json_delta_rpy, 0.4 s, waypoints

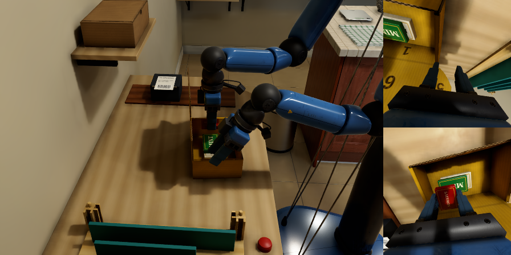R 564 -37 105, -1 0 -100, 15 99 0, 45. L 592 152 119, 55 -7 -83, 12 99 0, 40. Base. Camera 771 907 755, -12 -81 -57, -99 15 0

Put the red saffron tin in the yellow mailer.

{"right": {"position": {"x": 5.3, "y": 32.0, "z": 0.3}, "rotation": {"roll": 0.5, "pitch": -0.1, "yaw": 1.1}, "grip": 0.45}, "left": {"position": {"x": 0.0, "y": -0.2, "z": 0.1}}, "base": {"forward": 0.1, "left": 0.0, "turn_left": 0.0}}
